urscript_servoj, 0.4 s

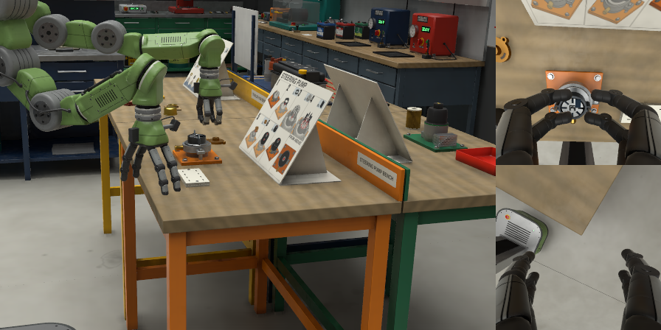R joints 46 2 41 76 105 165 118, 385 -507 105, 1 0 -100, 52 -86 1, 126, tips 18 -74 147, 18 74 147, -18 74 147, -18 -74 147. L joints -17 46 28 20 142 115 -110, 655 15 113, 0 -1 -100, 1 -100 1, 24, tips 19 24 131, 18 -16 131, -18 -16 131, -18 17 131. Torso joints 804. Base. Camera 155 -2019 589, 28 92 -28, 96 -29 2
servoj([0.8003, 0.0267, 0.7143, 1.3350, 1.8334, 2.8832, 2.0572]) # right
rq_move(0) # right
set_thumb([0.018, -0.074, 0.147]) # right
set_index([0.018, 0.074, 0.147]) # right
set_middle([-0.018, 0.074, 0.147]) # right
set_ring([-0.018, -0.074, 0.147]) # right
servoj([-0.3026, 0.7974, 0.4935, 0.3505, 2.4862, 2.0039, -1.9226]) # left
rq_move(206) # left
set_thumb([0.019, 0.024, 0.131]) # left
set_index([0.018, -0.016, 0.131]) # left
set_middle([-0.018, -0.016, 0.131]) # left
set_ring([-0.018, 0.017, 0.131]) # left
set_torso([0.804])
set_base([0.000, 0.000, 0.0000])

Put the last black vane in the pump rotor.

rq_move(222) # left
set_thumb([0.019, 0.017, 0.131]) # left
set_index([0.018, -0.013, 0.130]) # left
set_middle([-0.018, -0.013, 0.130]) # left
set_ring([-0.018, 0.013, 0.130]) # left
set_base([0.000, 0.000, 0.0002])
